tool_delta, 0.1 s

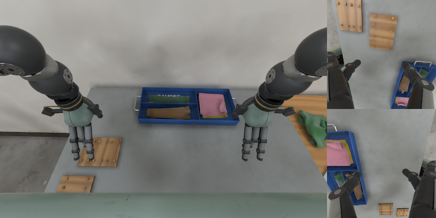R 269 438 226, 1 100 0, 0 0 -100, 99, tips 0 -59 145, 23 102 130, 0 58 147, -23 103 129. L -241 440 228, 1 100 -1, 0 1 100, 99, tips 0 59 145, 23 -101 130, 0 -57 147, -23 -102 129. Base. Head 0 54. Camera 670, 0 81 58, 100 0 0

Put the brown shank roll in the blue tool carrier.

done
